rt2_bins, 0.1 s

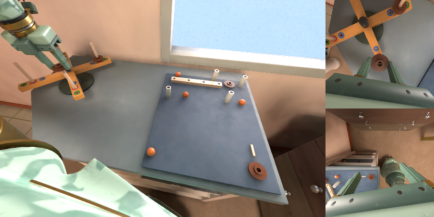R 390 -362 257, 0 0 -100, -84 -54 0, 110. L 327 538 179, 15 8 -99, 47 -88 0, 46. Base. Head 30 52. Camera 171 38 433, 53 31 -79, 50 -87 0

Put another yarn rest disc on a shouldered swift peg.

0 128 128 128 128 128 128 0 128 128 125 128 128 128 171 128 128 128 128 128
